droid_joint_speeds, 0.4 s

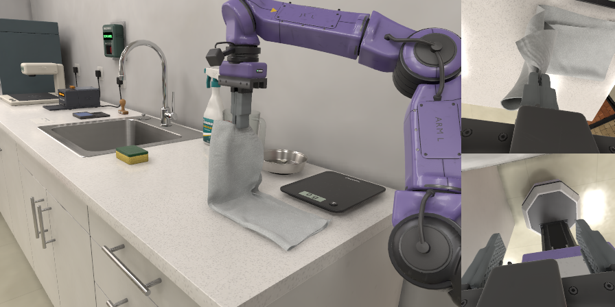R joints 132 7 95 82 84 130 -145, 353 63 1061, 0 0 -100, 0 -100 0, 94. L joints 151 14 -116 80 75 -123 -71, 72 647 1095, 0 0 -100, 0 -100 0, 3. Torso joints 563. Camera -431 117 1238, 64 71 -28, 75 -66 3

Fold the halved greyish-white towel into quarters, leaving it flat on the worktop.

[0.00, 0.00, 0.00, 0.00, 0.00, 0.00, 0.00, 0.00, 0.00, 0.00, 0.00, 0.00, 0.00, 0.00, 0.00, 0.96, 0.000]
